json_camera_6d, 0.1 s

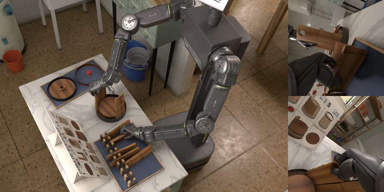R -279 -13 1781, -10 44 89, -99 4 -13, 1, tips 13 33 104, 20 46 105, 5 47 106, -8 36 47, -18 35 43. L -113 223 1769, -60 58 55, 51 81 -29, 21, tips 12 -22 104, 20 -57 105, 6 -56 105, -9 -34 55, -18 -33 50. Base. Camera 1637, 6 -58 -82
{"right": {"position": [-0.279, -0.013, 1.781], "rotation": [0.093, 0.896, -0.435, -0.991, 0.039, -0.131], "gripper": 0.001, "thumb": [0.013, 0.033, 0.104], "index": [0.020, 0.046, 0.105], "middle": [0.005, 0.047, 0.106], "ring": [-0.008, 0.036, 0.047], "little": [-0.018, 0.035, 0.043]}, "left": {"position": [-0.113, 0.223, 1.769], "rotation": [0.611, -0.110, 0.784, 0.511, 0.811, -0.285], "gripper": 0.021, "thumb": [0.012, -0.022, 0.104], "index": [0.020, -0.057, 0.105], "middle": [0.006, -0.056, 0.105], "ring": [-0.009, -0.034, 0.055], "little": [-0.018, -0.033, 0.050]}, "base": [0.000, 0.000, 0.000]}

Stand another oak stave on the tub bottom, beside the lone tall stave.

{"right": {"position": [-0.280, -0.010, 1.786], "rotation": [0.092, 0.896, -0.435, -0.991, 0.038, -0.132], "gripper": 0.000, "thumb": [0.020, 0.077, 0.069], "index": [0.013, 0.020, 0.088], "middle": [0.003, 0.021, 0.088], "ring": [-0.008, 0.036, 0.047], "little": [-0.018, 0.035, 0.043]}, "left": {"position": [-0.113, 0.224, 1.772], "rotation": [0.611, -0.109, 0.784, 0.511, 0.810, -0.286], "gripper": 0.022, "thumb": [0.012, -0.022, 0.104], "index": [0.020, -0.057, 0.105], "middle": [0.006, -0.056, 0.105], "ring": [-0.009, -0.034, 0.055], "little": [-0.017, -0.033, 0.049]}, "base": [0.000, 0.000, 0.000]}
